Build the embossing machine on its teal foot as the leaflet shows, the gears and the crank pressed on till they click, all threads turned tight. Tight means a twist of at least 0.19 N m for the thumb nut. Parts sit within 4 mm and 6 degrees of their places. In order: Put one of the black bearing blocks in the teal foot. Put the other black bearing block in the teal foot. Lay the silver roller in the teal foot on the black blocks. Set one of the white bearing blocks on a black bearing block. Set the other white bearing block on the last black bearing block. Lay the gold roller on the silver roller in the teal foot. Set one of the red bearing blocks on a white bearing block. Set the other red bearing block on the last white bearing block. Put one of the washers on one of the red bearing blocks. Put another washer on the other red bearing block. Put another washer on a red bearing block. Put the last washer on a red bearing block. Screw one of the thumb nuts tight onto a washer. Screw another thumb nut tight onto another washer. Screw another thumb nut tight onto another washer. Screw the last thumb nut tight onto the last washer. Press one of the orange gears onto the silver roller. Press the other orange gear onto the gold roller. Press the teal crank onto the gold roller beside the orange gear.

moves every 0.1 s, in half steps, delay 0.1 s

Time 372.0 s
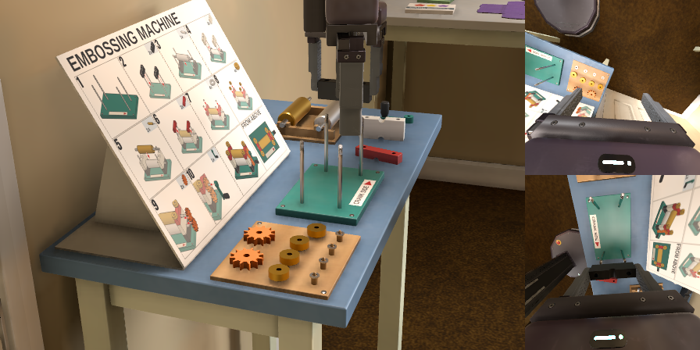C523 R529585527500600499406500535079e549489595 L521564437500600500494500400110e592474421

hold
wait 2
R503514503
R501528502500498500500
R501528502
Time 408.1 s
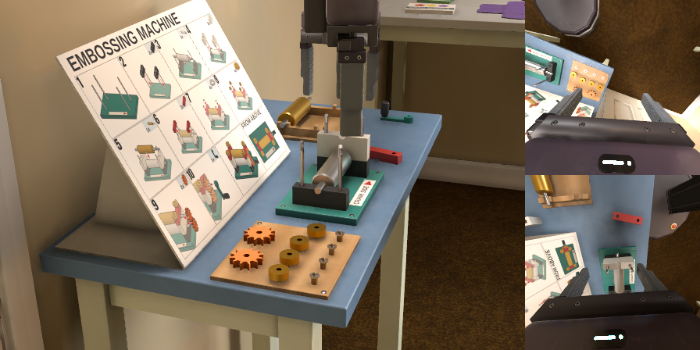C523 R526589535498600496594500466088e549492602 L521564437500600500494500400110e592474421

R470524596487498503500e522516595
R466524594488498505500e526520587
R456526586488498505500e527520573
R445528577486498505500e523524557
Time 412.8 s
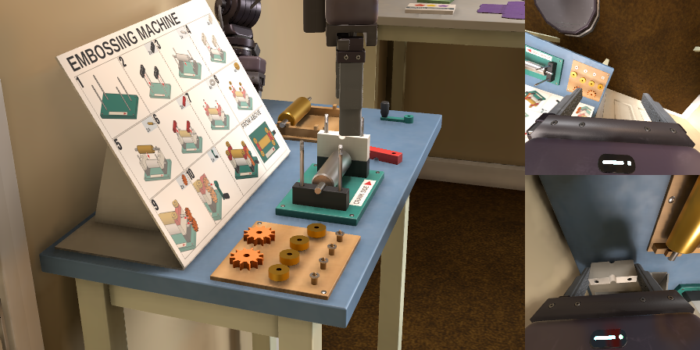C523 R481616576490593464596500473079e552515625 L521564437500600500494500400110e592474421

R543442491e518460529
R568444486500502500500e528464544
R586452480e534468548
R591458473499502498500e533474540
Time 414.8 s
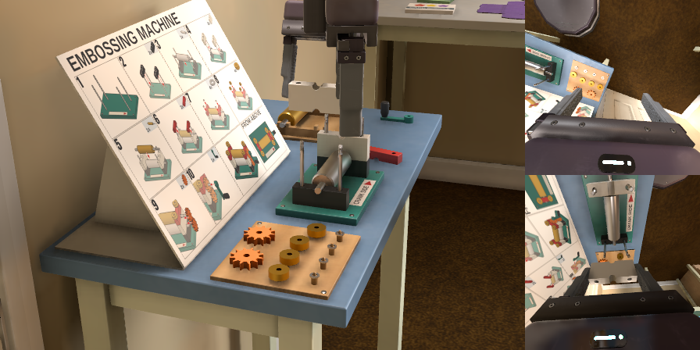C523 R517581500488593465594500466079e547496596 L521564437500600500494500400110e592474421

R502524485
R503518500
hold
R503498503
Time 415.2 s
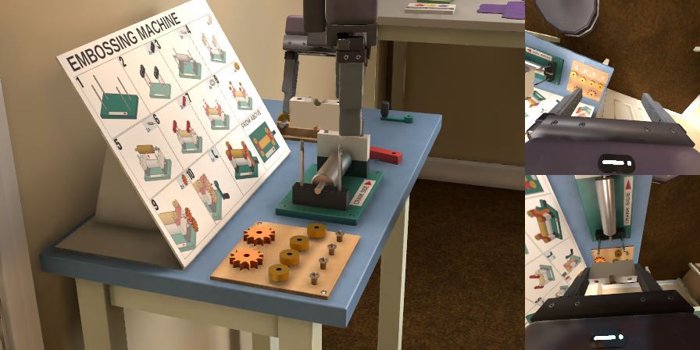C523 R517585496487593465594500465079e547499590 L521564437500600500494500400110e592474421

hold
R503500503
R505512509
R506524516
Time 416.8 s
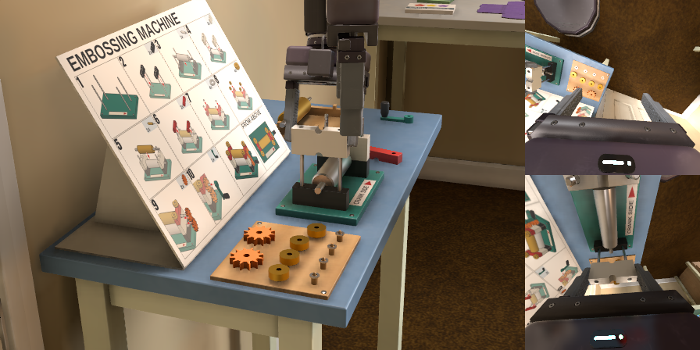C523 R518595498489591461594497466079e545507594 L521564437500600500494500400110e592474421

R501514502504500502500e500502482
R503532500508500503500e500504470
R503544500
R503546500501500502500
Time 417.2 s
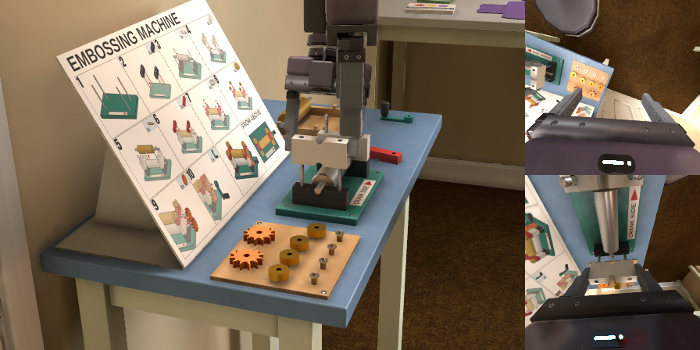C523 R518601498488593464594500466079e546507591 L521564437500600500494500400110e592474421

R504538502
R503524503
R503510503
hold
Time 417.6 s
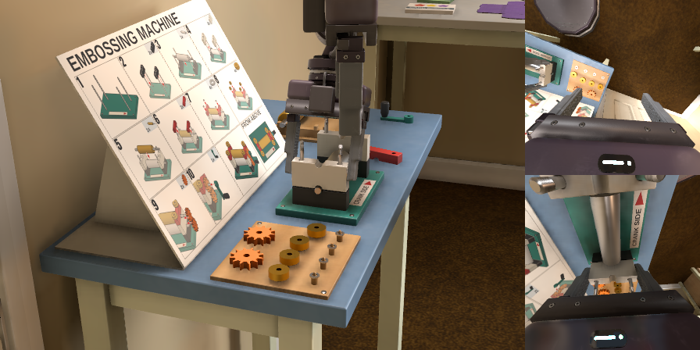C523 R518608498487593465594500466079e545512589 L521564437500600500494500400110e592475421

hold
hold
R503500500500500500515
hold
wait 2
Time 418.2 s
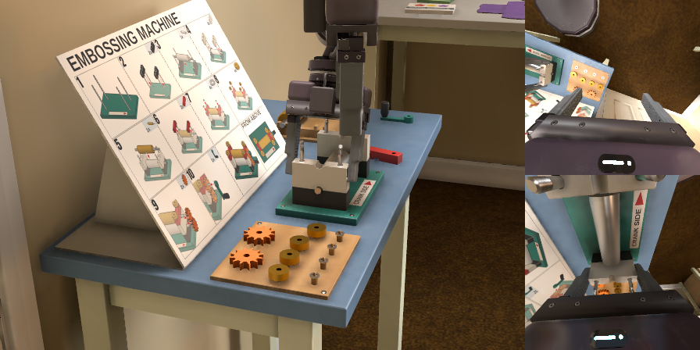C523 R518608498487593465594500466079e545512589 L521564437500600500494500400110e592475421

hold
hold
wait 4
R501498504
hold
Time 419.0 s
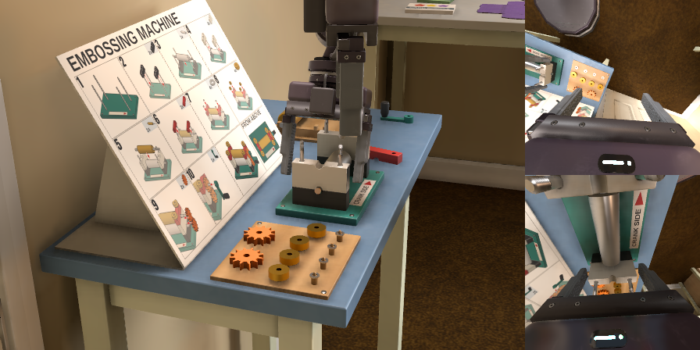C523 R518608498487593465594500466094e545512589 L521564437500600500494500400110e592475421

hold
R501498502
hold
R501494502
R503480503
R503460503
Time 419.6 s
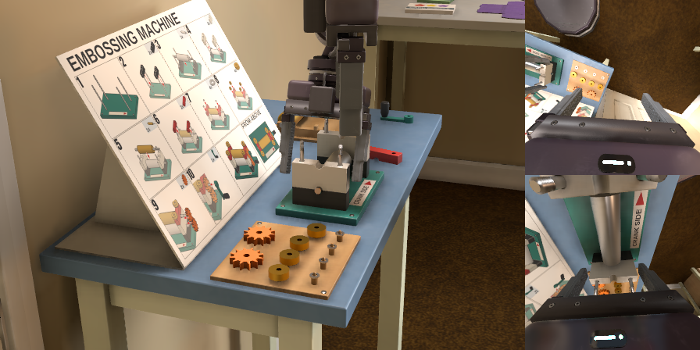C523 R518607498487593465594500466094e545512589 L521564437500600500494500400110e592475421

R504438502e503462503
R503420503500500500460
R501420523503500500460
R498434547504500499460
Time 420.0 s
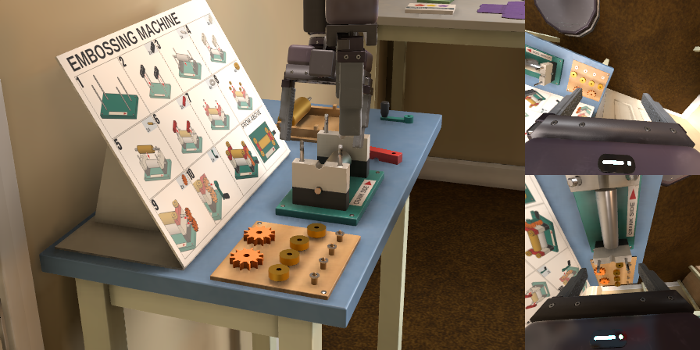C523 R518593499487593465594500466094e546504591 L521564437500600500494500400110e592474421

R497468572507500496500
R495498595510500496500e507486550
R495514606512500495467e509488556
R495516606512500495500e511492552
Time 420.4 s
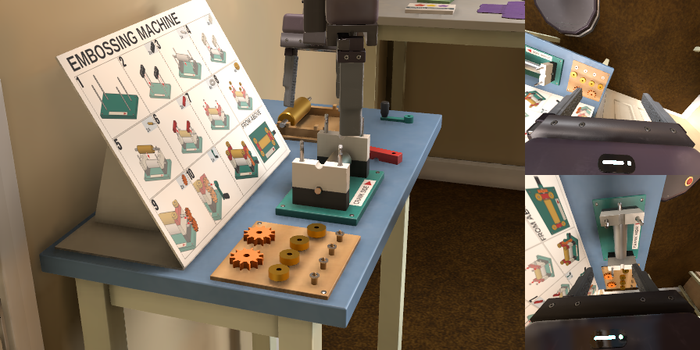C523 R517588516489595471594500466064e547498602 L521564437500600500494500400110e592474421

R498516603512500495500e512494550
R496514605512500495500e514494546
R493514604513500497500e516494545
R495514603512500495500e517496544
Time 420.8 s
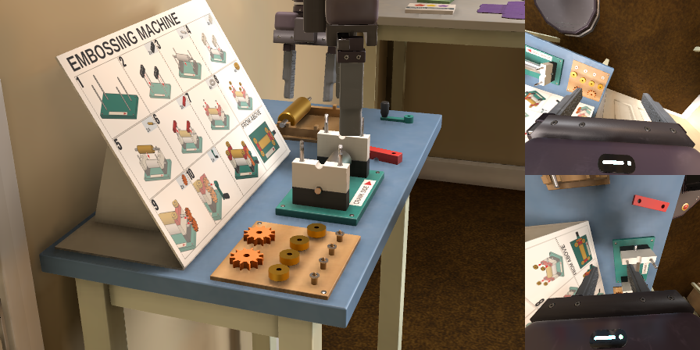C523 R515592539493598480594500466052e551496615 L521564437500600500494500400110e592474421

R496514605512500495500e519494542
R496514605511500498500
R496514605511500498500
R496514605512502495500
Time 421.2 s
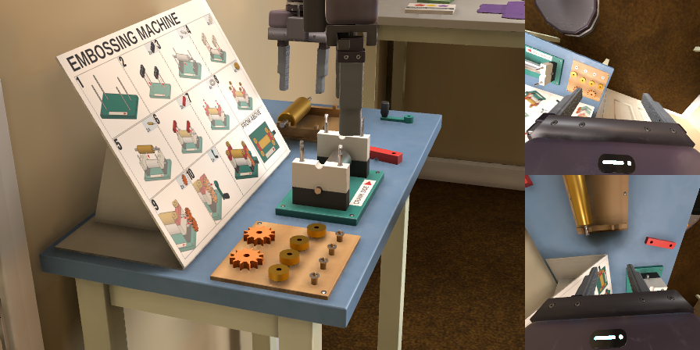C523 R514595562495599488594500466052e555495626 L521564437500600500494500400110e592474421

R493514604512502495500e515496524
R493516602512500495500e515498524
R497520591510500496500e512522529
R499528575509500498500e506530522
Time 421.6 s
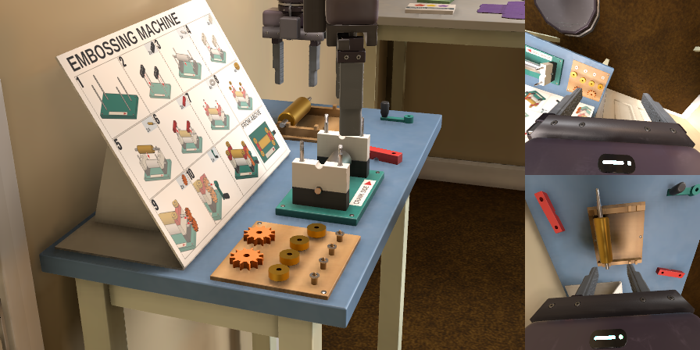C523 R512599585499600497594500465052e560494633 L521564437500600500494500400110e592475421

R498534547507500499500
R500532518
R501518504
hold
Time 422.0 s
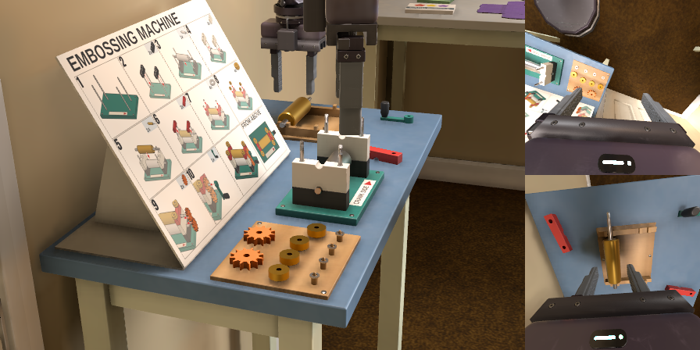C523 R512606593500600500594500465052e561500637 L521564437500600500494500400110e592474421

hold
hold
R501512502
R501526502
R503538500
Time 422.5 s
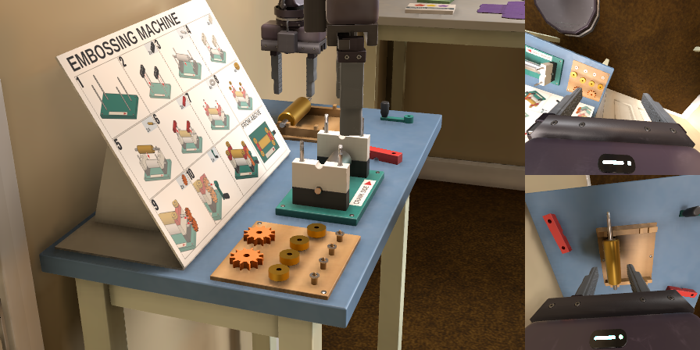C523 R512607593500600500594500465052e560501636 L521564437500600500494500400110e592474421

R503542500
R504534502
R501522502
R501510502
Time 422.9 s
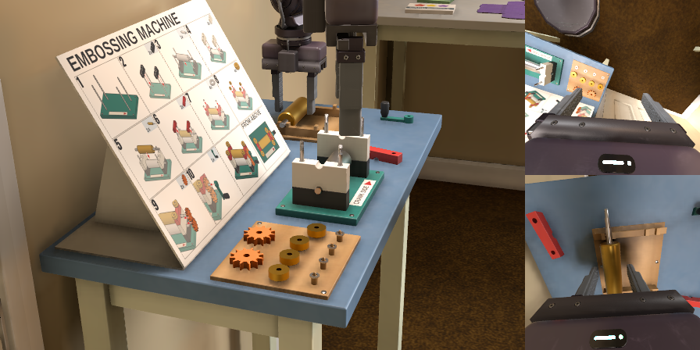C523 R512615593500600500594500465052e559505635 L521564437500600500494500400110e592474421

hold
hold
R501498502500500500472
hold
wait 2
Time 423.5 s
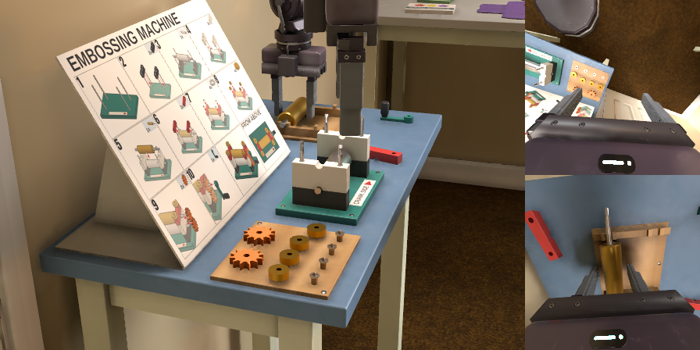C523 R512617593500600500594500465052e558506635 L521564437500600500494500400110e592475421

hold
hold
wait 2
R503484500
R503466500
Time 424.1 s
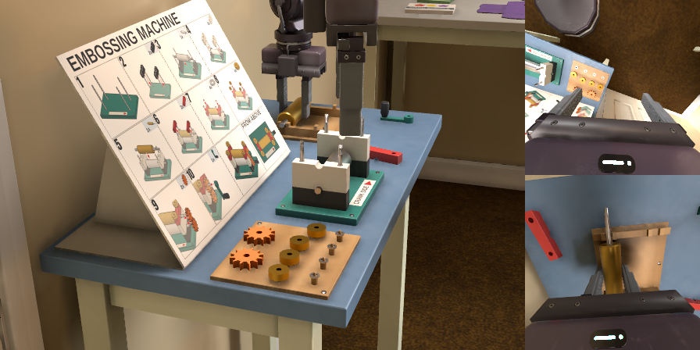C523 R512617593500600500594500465033e558506635 L521564437500600500494500400110e592474421

R502444499e508468503
R505428490e508462501
R510432460e497468484
R512448428e481478463
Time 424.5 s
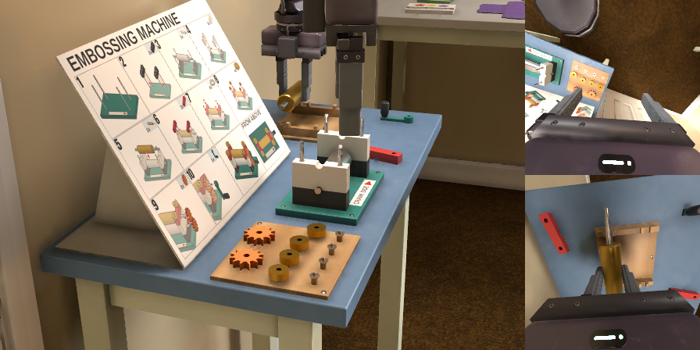C523 R512606592500600500594500465033e560500636 L521564437500600500494500400110e592475421

R514464410e472486450
R515472405e471492446
R516476403e471498443
R517474405e473498439
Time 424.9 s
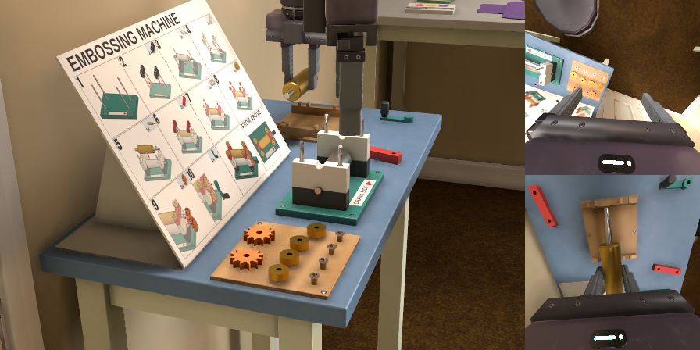C523 R515597574500600501594500465033e556496627 L521564437500600500494500400110e592474421

R519472406e476492433
R517474408e479492431
R515474405e482496428
R515474405e486494424
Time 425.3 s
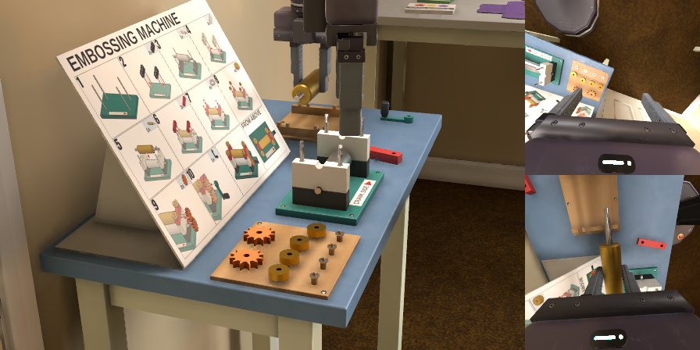C523 R518592552500600501594500465033e550495613 L521564437500600500494500400110e592474421

R516474406498500501500e489496421
R516474406e497486415
R517478405e505480408
R517486410e507492408
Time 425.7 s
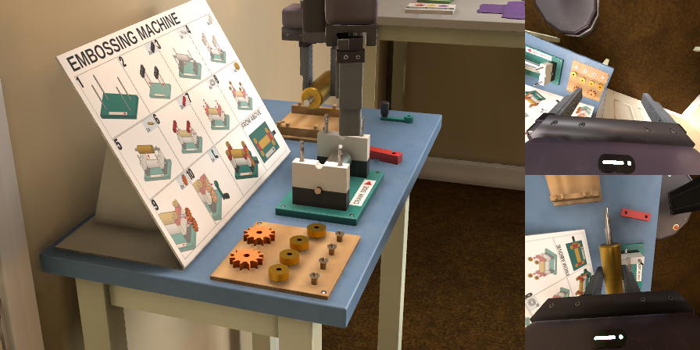C523 R521587530500600500594500465033e548493595 L521564437500600500494500400110e592474421

R515514429e503516425
R509540452e499532445
R504544478
R502532496
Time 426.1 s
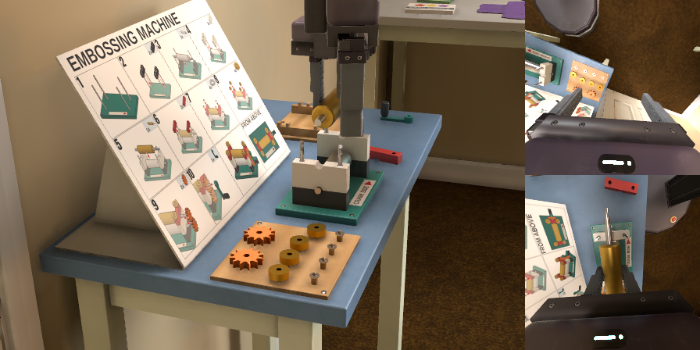C523 R523590514500600501594500465033e549495579 L521564437500600500494500400110e592474421

R503514503
hold
R504498502
hold
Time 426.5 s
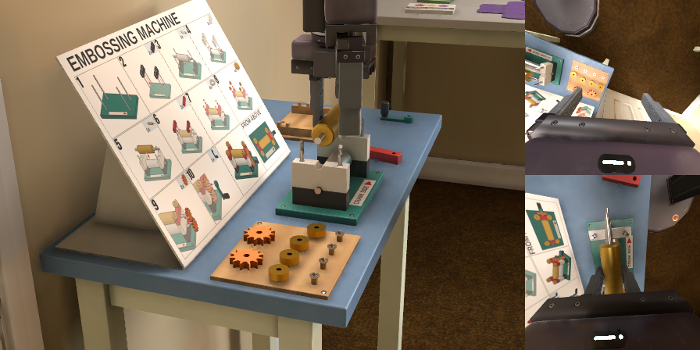C523 R523595513500600500594500465033e549498578 L521564437500600500494500400110e592474421

hold
hold
R503512503
R503526503
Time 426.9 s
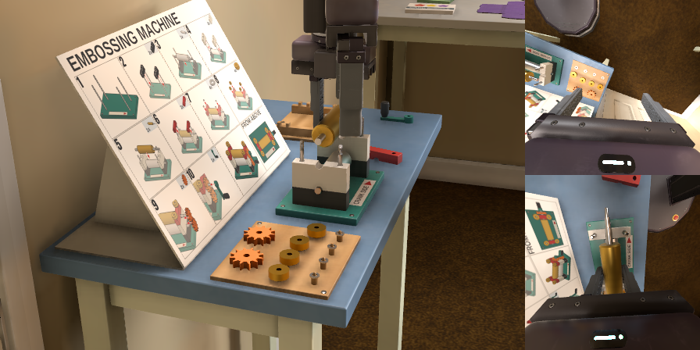C523 R523595513500600500594500465033e549498578 L521564437500600500494500400110e592474421

R504530502
R503526503500500500500
R503520503
R501514502
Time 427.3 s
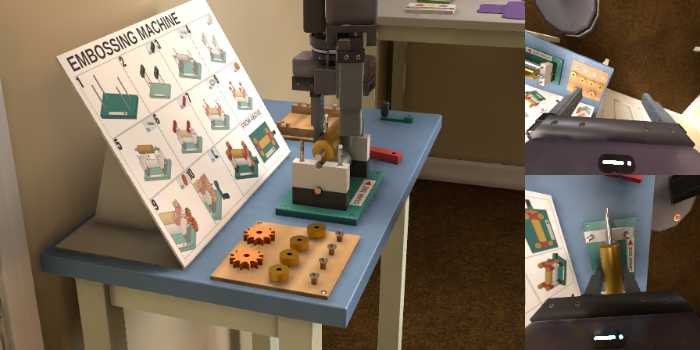C523 R524602513500600500594500465033e548502577 L521564437500600500494500400110e592474421

hold
hold
hold
R503498503500500500517
hold
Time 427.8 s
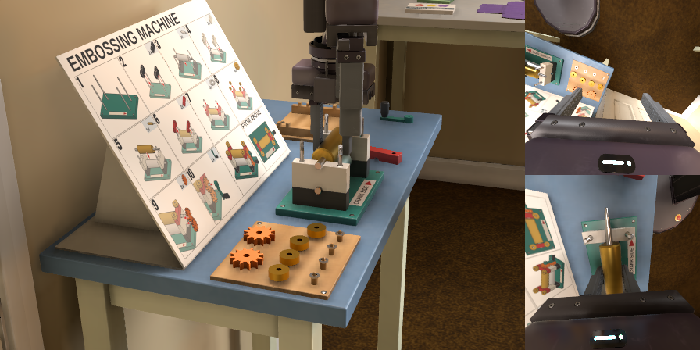C523 R523604513500600500594500465033e548503577 L521564437500600500494500400110e592474421

hold
hold
hold
hold
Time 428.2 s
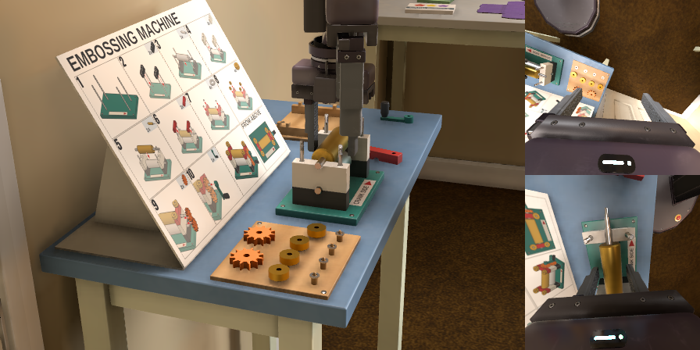C523 R523604513500600500594500465050e548503576 L521564437500600500494500400110e592474421

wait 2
R504482502
R504462502500500500540
R503442503500500500540
R505428509500502500540e508456512
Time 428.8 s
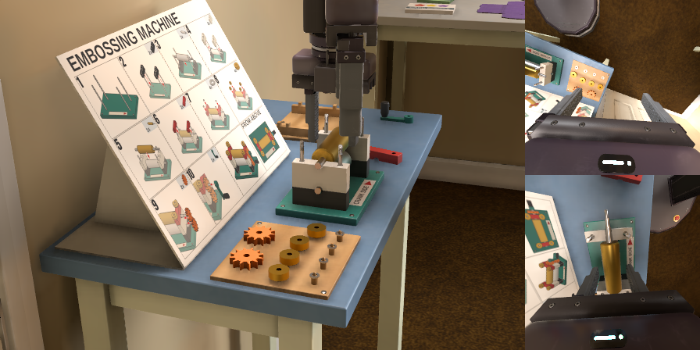C523 R524599513500600500594500465050e548501577 L521564437500600500494500400110e592474421

R522438534500506500540e503458540
R539462559500512500540e497476566
R546494574500516500531e495494576
R550518581500516500500e496506578
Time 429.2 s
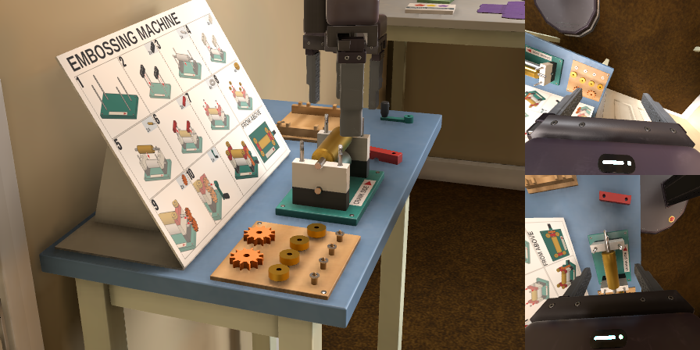C523 R529588521500600500591500459087e549493587 L521564437500600500494500400110e592474421

R552528580500516500500e499512575
R550530578500518500500
R548536575500516500500
R545546570500514497500
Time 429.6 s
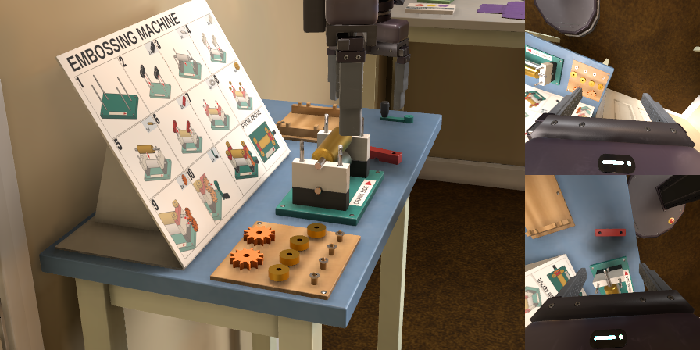C523 R540594539499600500585500448096e549495605 L521564437500600500494500400110e592474421

R534556550500510497500
R521560533500506500500
R510550515e496524501
R504534505
